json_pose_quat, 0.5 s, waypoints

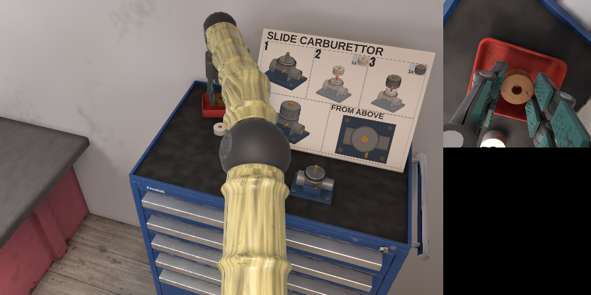R 1056 -59 53, 15 3 -99, 16 -99 0, 35. Base. Camera 67 -205 762, 73 11 -68, 13 -99 -1
{"arm": {"position": [1.056, -0.059, 0.053], "rotation": [0.007, -0.994, -0.082, -0.076], "gripper": 0.035}, "base": [0.000, 0.000, 0.000]}

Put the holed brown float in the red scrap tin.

{"arm": {"position": [1.059, -0.058, 0.035], "rotation": [0.007, -0.994, -0.082, -0.077], "gripper": 0.031}}
